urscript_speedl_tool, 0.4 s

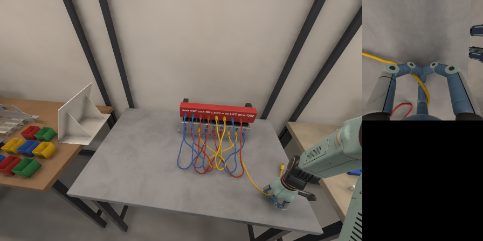R 407 695 263, 0 100 0, -82 0 -57, 0, tips 0 -6 132, 4 3 132, -6 2 132. Base. Camera 1565, 0 66 75, 100 0 0

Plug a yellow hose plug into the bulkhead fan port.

speedl(in_tool([0.004, 0.057, 0.012, 0.00, 0.01, 0.10]), a=5)
rq_move(219)
set_thumb([0.000, 0.000, 0.000])
set_index([0.000, 0.000, 0.000])
set_middle([0.000, 0.000, 0.000])
set_base([0.000, 0.000, 0.000])
